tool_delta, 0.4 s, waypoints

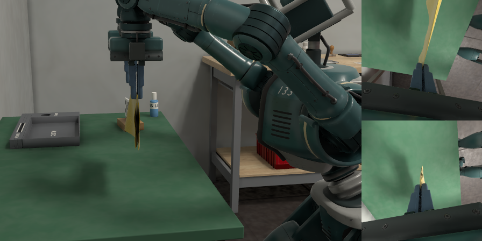R -127 198 1301, 0 100 -1, 99 0 16, 2. L -96 201 1102, 0 100 0, 99 0 16, 2. Base. Camera 1285, 0 23 97, 100 -1 0

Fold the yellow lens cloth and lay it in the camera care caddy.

R500500500500500500502 L500500500500500500498 B500500500
